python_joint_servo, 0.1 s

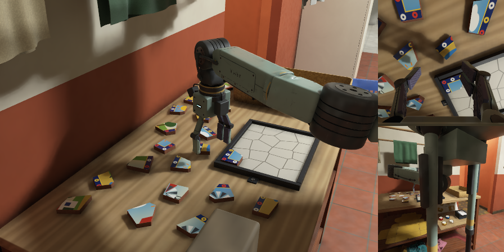R joints -35 101 89 86 79 92 -10, 784 -87 53, -1 0 -100, -66 -75 1, 86. Torso joints 554. Base. Camera 707 776 560, 14 -87 -47, -99 -16 0
arm.servo_j([-0.611, 1.764, 1.554, 1.509, 1.373, 1.602, -0.179])
arm.gripper.move(0.086)
torso.move(0.554)
base.move(0.000, 0.000, 0.000)

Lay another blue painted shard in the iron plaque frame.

arm.servo_j([-0.436, 1.747, 1.595, 1.187, 1.400, 1.612, -0.089])
